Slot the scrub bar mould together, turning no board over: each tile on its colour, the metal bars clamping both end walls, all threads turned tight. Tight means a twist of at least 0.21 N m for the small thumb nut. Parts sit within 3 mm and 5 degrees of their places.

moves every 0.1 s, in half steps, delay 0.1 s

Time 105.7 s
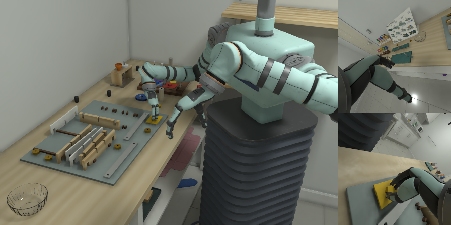C528 R488694606500600500518500402017t513523604i518553605m504552605e542664665 L515615445500600500591500543081t513510603i518411604m503410605e605590434

R507422526500510500500
R512430551500520500500e522462546
R517448576498532499500e555470543
R520468589498536499500e575478535
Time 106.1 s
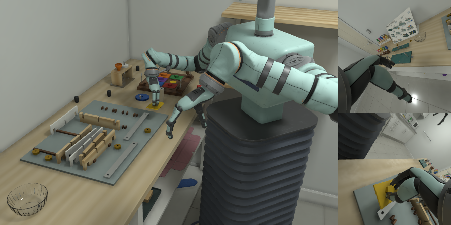C528 R490680617500600500503500400017t513523604i518553605m504552605e547656675 L515615445500600500591500542081t513510603i518411604m503410605e605590434

R520486592500536500500e582486523
R520496592500538500500e581492512
R520500592501538498500e579492505
R520500592503538500500e572492500
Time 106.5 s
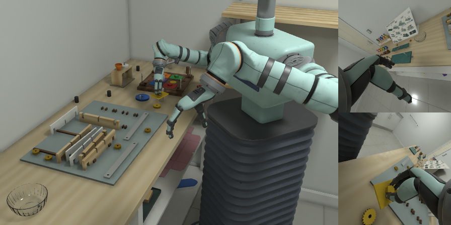C528 R494678637500600499475499403017t513523604i518553605m504552605e564654678 L515615445500600500591500543081t513510603i518411604m503410605e605591434

R520498592502538501500e568492496
R520498592500538500500e559492494
R519498593501538498500e552492493
R519500593501538498500e545494493
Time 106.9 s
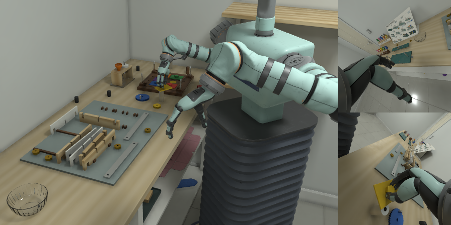C528 R498678657500600500448500415017t513523604i518553605m504552605e577652677 L515615445500600500591500543081t513510603i518411604m503410605e605590434

R520500592500538500500e540496492
R522498593502538501500e533496491
R520498592503538500500
R520500592501538498500
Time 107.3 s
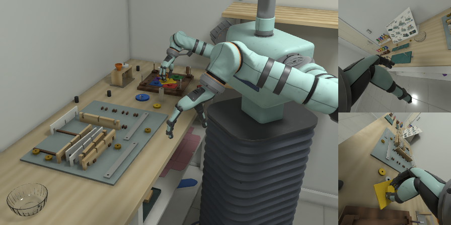C528 R502678677500600500426500433017t513523604i518553605m504552605e585651675 L515615445500600500591500543081t513510603i518411604m503410605e605591434

R520500592500538500500
R522500593503538500500
R520502592503538500500e505502497
R522512590502538501500e498510493
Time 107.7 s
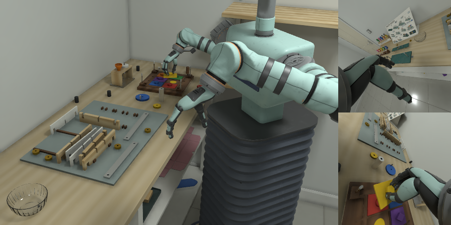C528 R506678697500600500410500456017t513523604i518553605m504552605e587649675 L515615445500600500591500542081t513510603i518411604m503410605e605591434

R520528586503536500500e492514491
R515546564501528498500e486524486
R511560540501518498500
R505550519
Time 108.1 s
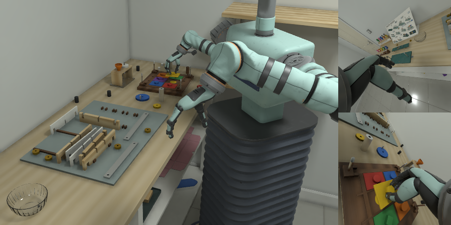C528 R509688711500600499403500476017t513523604i518553605m504552605e585654673 L515615445500600500591500542081t513510603i518411604m503410605e605591434

R502532504
R502516501
hold
R501498498
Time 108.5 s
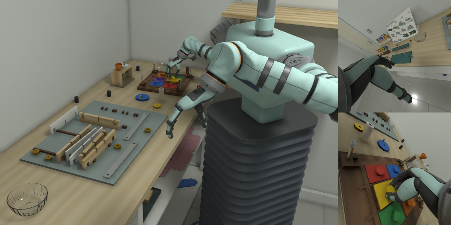C528 R509693712500600500403500476017t513523604i518553605m504552605e583656671 L515615445500600500591500543081t513510603i518411604m503410605e605591434

hold
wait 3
Rm500493497
hold
R501496498
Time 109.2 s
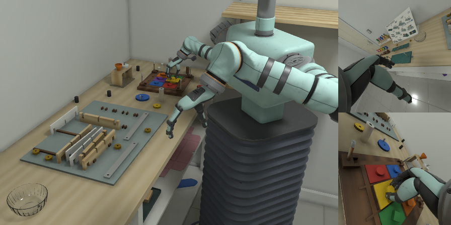C528 R509693712500600500403500476017t513523604i518553605m503552605e584656671 L515615445500600500591500543081t513510603i518411604m503410605e605591434

hold
hold
R503502500500502500500
R503508500501502498500
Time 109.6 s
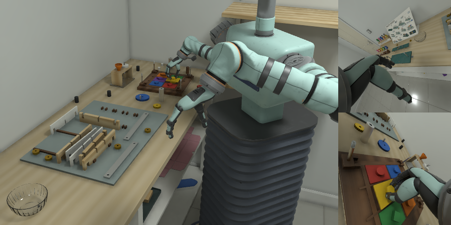C528 R509693712500600500403500476016t513523604i518553605m503551605e584656671 L515615445500600500591500543081t513510603i518411604m503410605e605591434

R501512498
R501510498
R501504498
R500500500t500508498i499497499m501496498
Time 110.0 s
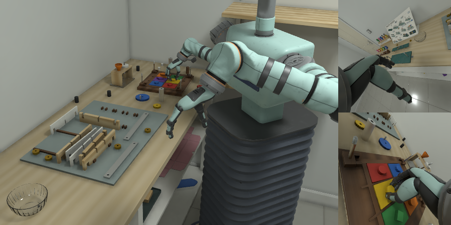C528 R510695712501600501403501477016t513523604i518553605m503551605e583657670 L515615445500600500591500543081t513510603i518411604m503410605e605591434

Rt500509498i499496499
Rt500510497
Rt500511497i499495499
Rt500512497m500495498
Ri500494498
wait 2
R502498501500502500500t499509498i500497499m501496499
R502498501502504501500t499510498i499496499
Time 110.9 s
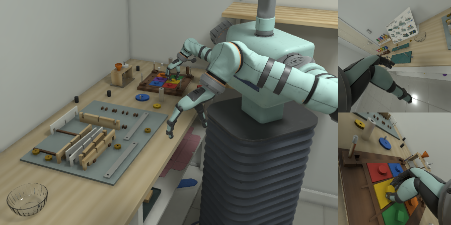C528 R510696712501600501403501478016t513523604i518553605m503551604e583657670 L515615445500600500591500543081t513510603i518411604m503410605e605591434

R502498501503504500500i499495499
Rt499509498i499496499
Rt499508498
hold
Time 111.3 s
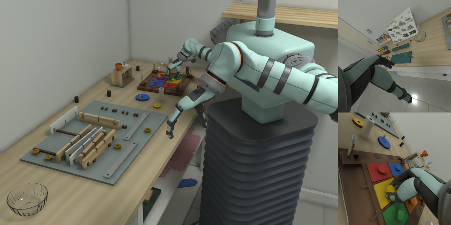C528 R510696712501600502402502480017t512523605i517553605m504552605e584658670 L515615445500600500591500543081t513510603i518411604m503410605e605591434

R502500501
hold
R500500500
Rt500510497i500495499m500495498
Rt500511497
Rt500512497i500494499
Ri500494498m500495498
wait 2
R502496501
R502492501
R500490500
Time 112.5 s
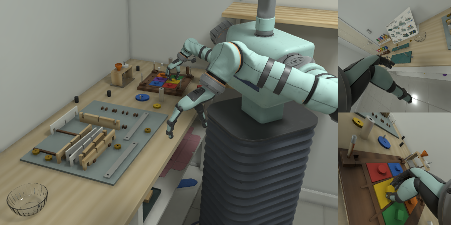C528 R510695712501600502402502480016t512523604i517553605m503551605e584657670 L515615445500600500591500543081t513510603i518411604m503410605e605591434

R501488498
hold
hold
R500496500t500507498i500497499m500496498
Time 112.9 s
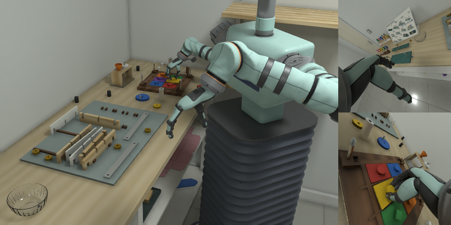C528 R510694712501600502402502480016t512523604i517553605m503551605e584657670 L515615445500600500591500543081t513510603i518411604m503410605e605591434

hold
hold
Rt500508498m501497499
hold
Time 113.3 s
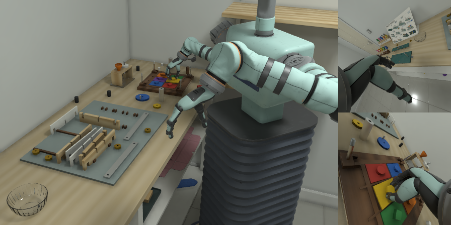C528 R510694712501600502402502480017t512523604i518553605m503551604e584657670 L515615445500600500591500543081t513510603i518411604m503410605e605591434

hold
R500498500500502500500
R500500500500506497500
R501500498501508496500
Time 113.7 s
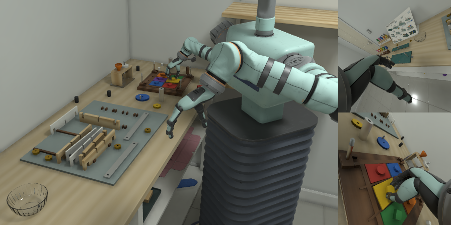C528 R510694712502600502402503482017t512523604i518553605m504551605e584657670 L515615445500600500591500543081t513510603i518411604m503410605e605591434

R501500498503508497500
R500504500503506497500
R500508500
hold
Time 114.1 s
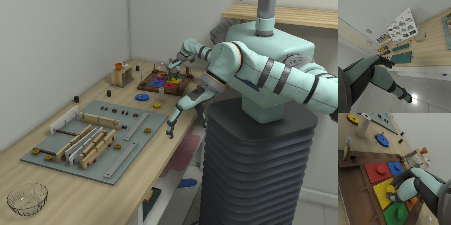C528 R510696712505600503401505486017t512523604i518553605m504551605e584657669 L515615445500600500591500543081t513510603i518411604m503410605e605591434

hold
Rt501509498i499496500m500496499
Rt501511497i499495499
Rt501512497m500495498
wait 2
R502500501500504500500
R502498501500508500500
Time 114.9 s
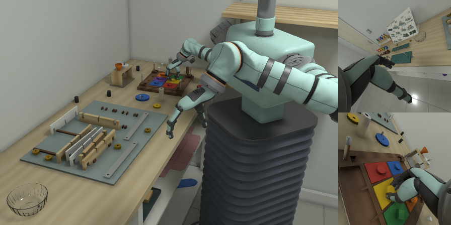C528 R510696712504600503401505487016t512523604i517553605m504551605e585658669 L515615445500600500591500543081t513510603i518411604m503410605e605591434

R502498501500508500500
Rt502510497i500496499m500496498
R502498501500502500500t502508498i500497499m500497499
Rt501508498
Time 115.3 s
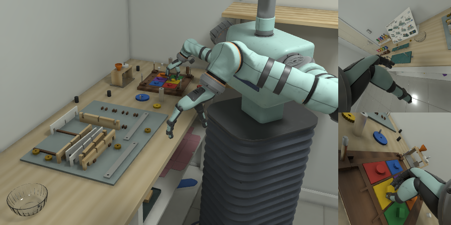C528 R510696712504600503401505491016t512523604i517553605m503551605e585658669 L515615445500600500591500543081t513510603i518411604m503410605e605591434

R501498498
R501498498500498500500
hold
hold
hold
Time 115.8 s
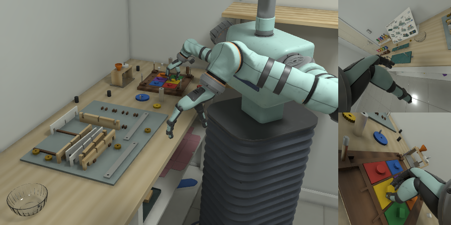C528 R510696712504600503401505490016t512523604i517554605m503551605e585658669 L515615445500600500591500543081t513510603i518411604m503410605e605591434

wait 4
R500498500501498498500
R500496500503496500500
R501496498502496501500
R501498498
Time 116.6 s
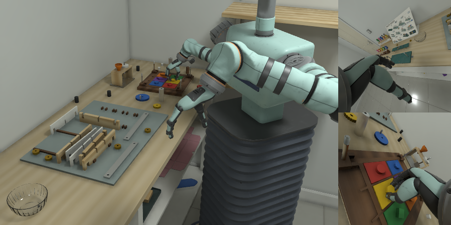C528 R510696712504600504401505488016t512523604i517554605m503551605e585658669 L515615445500600500591500543081t513510603i518411604m503410605e605591434

hold
R500498500
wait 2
Rt500504499i500498499m500498499
Rt500501500i500499500m500499500
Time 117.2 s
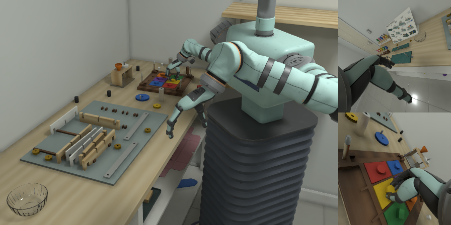C528 R510696712504600504401505488017t512523604i517554605m503551605e585658669 L515615445500600500591500543081t513510603i518411604m503410605e605591434

Rt500499500i500501500m500501500
Rt500499500i500502500m500502500
Rt500498500i500503500m500503500
Rt500497500i500503500m500504500
Rt500495500i500505500m500508500
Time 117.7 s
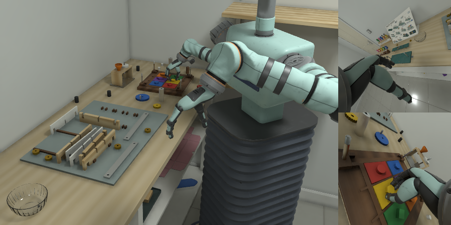C528 R510696712504600504401505488022t512520604i517557605m503554605e585658669 L515615445500600500591500543081t513510603i518411604m503410605e605591434

Rt500497500
Ri500503500
Rt501500500
hold
Ri500501500
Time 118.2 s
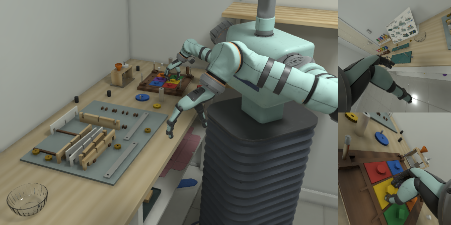C528 R510696712504600504401505488031t513518604i517561605m503561605e585658669 L515615445500600500591500543081t513510603i518411604m503410605e605591434

hold
R500494500
Re497504497
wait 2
R503498500496490505500
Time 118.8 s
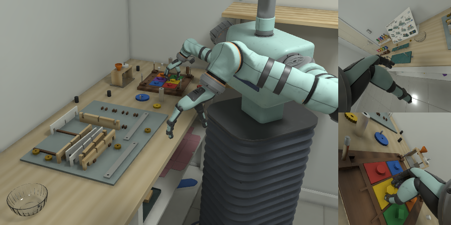C528 R510695712504600504401505488031t513518604i517561605m503561605e584658669 L515615445500600500591500543081t513510603i518411604m503410605e605591434

R504498498491480508500
R503498500492486506500
hold
hold
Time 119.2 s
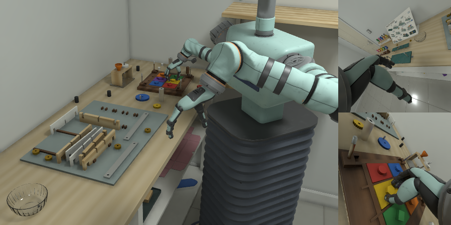C528 R510696712500600500402500479031t513518604i517561605m503561605e584658670 L515615445500600500591500543081t513510603i518411604m503410605e605591434

hold
Rt500505500i500496500m500496500
hold
Ri500496500m500496500
Rt500504500i500496500m500496500
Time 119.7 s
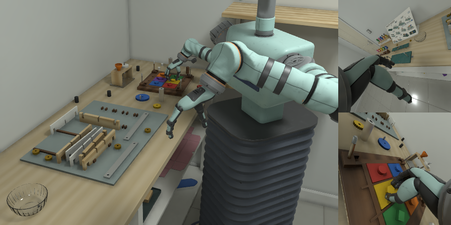C528 R510696712500600500402500479023t513522604i517558605m503557605e584658670 L515615445500600500591500543081t513510603i518411604m503410605e605591434

Rt500504500i500496500m500496500
Rt500504500i500496500m500496500
Rt500500499i501500500m500501500
Rt500505498i500498499m500499499
Rt501510497i500495498m500498499
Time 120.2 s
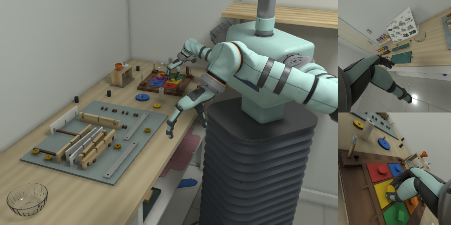C528 R510696712500600500402500479020t513523604i518556605m503555605e584657670 L515615445500600500591500543081t513510603i518411604m503410605e605591434

Rt501512497i499493498m500496499
hold
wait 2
R501492498
R501488498
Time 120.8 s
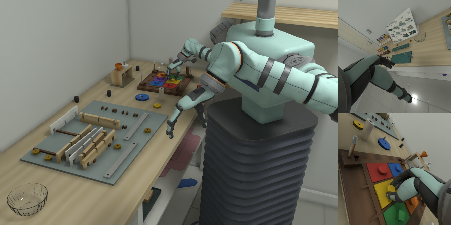C528 R510695712500600500402500479017t513525604i517555605m503554605e584657670 L515615445500600500591500543081t513510603i518411604m503410605e605591434

R500490500
hold
hold
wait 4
R503502500
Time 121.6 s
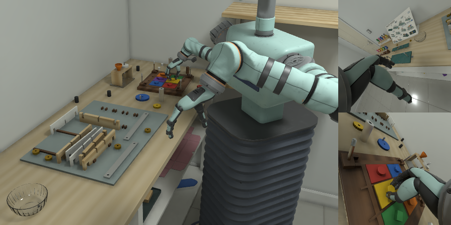C528 R510694712500600500402500479017t513525604i517555605m503554605e584657670 L515615445500600500591500543081t513510603i518411604m503410605e605591434

R504506501498500499500
R504504501
hold
R502500501
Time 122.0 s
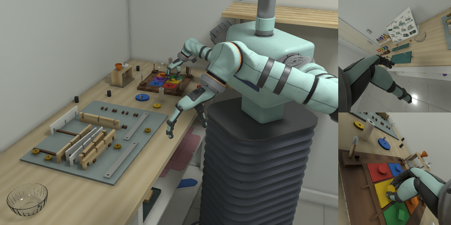C528 R510695712500600499402500479017t513525604i517555605m503554605e584657670 L515615445500600500591500543081t513510603i518411604m503410605e605591434

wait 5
R502498501500498500500
hold
hold
R502498501
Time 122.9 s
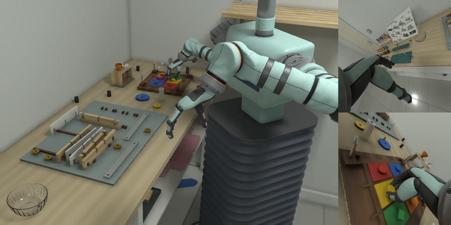C528 R510696712500600499402500478017t513525604i517555605m503554605e584657670 L515615445500600500591500543081t513510603i518411604m503410605e605591434

hold
R501498498
hold
hold
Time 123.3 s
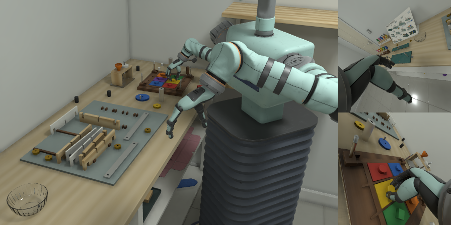C528 R510696712500600499402500478017t513525604i517555605m503554605e584657670 L515615445500600500591500543081t513510603i518411604m503410605e605591434

R500498500t500510497i500493498
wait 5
Rt500505499i500496499m500498499
Rt500501500i500500501m500499500
Rt500499500i500501500m500501500
Rt500499500i500502500m500502500
Rt500498500i500502500m500503500
Rt500497500i500503500m500503500
Rt500496500i500503500m500504500
Rt500496500m500504500
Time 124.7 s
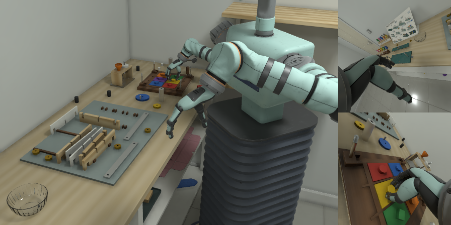C528 R510696712500600499402500478024t513521604i518558605m503558605e584657670 L515615445500600500591500543081t513510603i518411604m503410605e605591434

Ri500502500
Rt500498500m501502500
Ri500501500
R500496500i500501500
hold
R501494498
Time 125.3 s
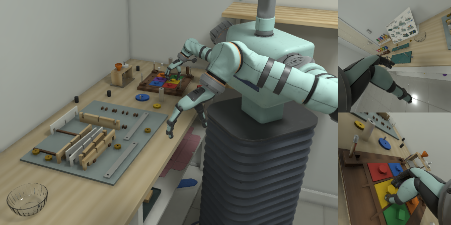C528 R510696712500600499402500478031t513518604i518561605m504561605e584657670 L515615445500600500591500543081t513510603i518411604m503410605e605591434

hold
hold
hold
R500482500
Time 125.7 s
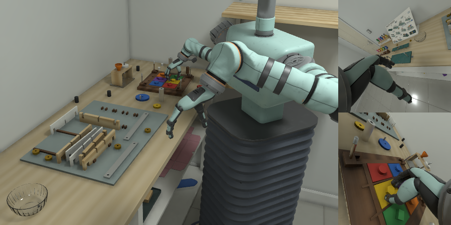C528 R510695712500600499402500478031t513518604i518561605m504561605e584657670 L515615445500600500591500543081t513510603i518411604m503410605e605591434

R497466495
R485456475500494500500
R470452452499488502500e498492509
R455464432499484502500e489500504
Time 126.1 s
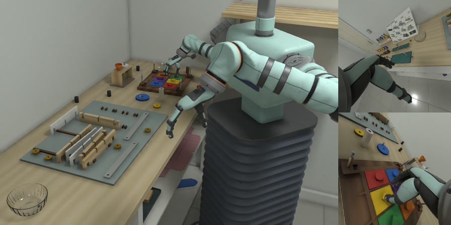C528 R507687707500600499404500474031t513518604i518561605m504561605e585654672 L515615445500600500591500543081t513510603i518411604m503410605e605591434

R446482417500480500500e480508502
R443492412500478500500e472512500
R441496411499478502500e464514499
R441496411499478502500e460514501
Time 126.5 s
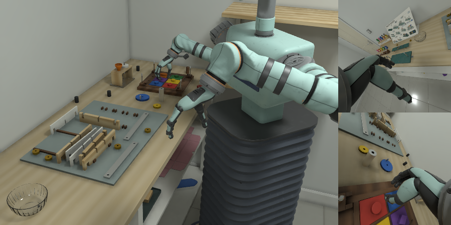C528 R494685687500600499409500459031t513518604i518561605m504562605e579656673 L515615445500600500590500543081t513510603i518411604m503410605e605590434

R441498411500478500500e453514500
R441498411500480500500e449514499
R443496412499480502500e444512498
R443496412499478502500e439512496
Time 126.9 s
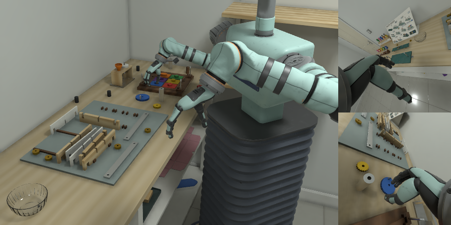C528 R481685668500600500417500445031t513518604i518561605m504562605e568659673 L515615445500600500591500543081t513510603i518411604m503410605e605591434

R443496412499478502500e433512494
R443496412499480502500e429512489
R443496412497480500500e426510483
R445496413499478502500e423506481
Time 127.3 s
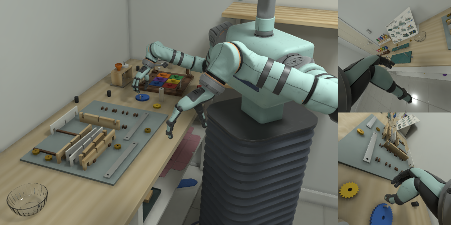C528 R469685650500600500425500433031t513518604i518561605m504562605e556661671 L515615445500600500591500543081t513510603i518411604m503410605e605591434

R443496412499478502500e421506474
R443496412500480500500e419506467
R443496412500480500500e419504460
R443496412499478502500
